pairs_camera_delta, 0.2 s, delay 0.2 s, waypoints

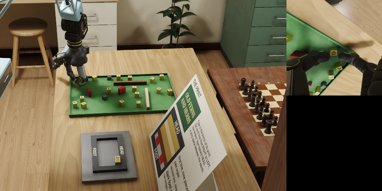R -289 -62 1896, -7 80 59, -60 -51 62, 19, tips 0 -22 158, 30 124 157, 0 20 160, -30 124 157. Camera 1030, 3 -84 -55

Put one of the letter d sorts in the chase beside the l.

position x=-1 y=+5 z=+3 rotation rx=+0.1 ry=+0.1 rz=-0.1 grip=+1 thumb thumb_x=+0 thumb_y=+0 thumb_z=+0 index index_x=+0 index_y=+0 index_z=+0 middle middle_x=+0 middle_y=+0 middle_z=+0 ring ring_x=+0 ring_y=-1 ring_z=+2
